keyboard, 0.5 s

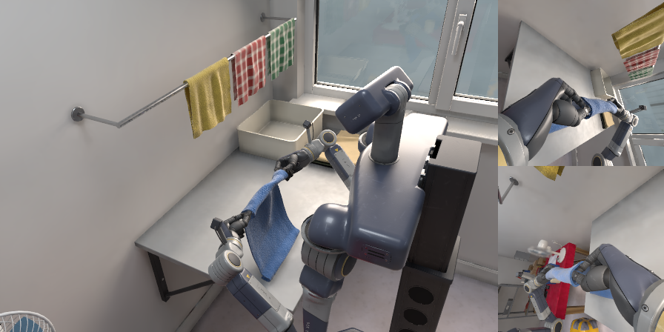R 58 789 1102, -32 3 -95, -88 35 31, 0, tips 26 44 122, 16 55 124, 6 45 63, -10 43 56, -22 42 51. L -55 790 907, 67 3 74, 70 -35 -62, 0, tips 24 -43 122, 16 -56 124, 6 -45 63, -10 -43 56, -22 -42 51. Base. Camera 1808, -4 56 83, 100 7 0

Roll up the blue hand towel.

R> a49 f41 w29 i5 l3 L> a48 f42 w28 k5 j3
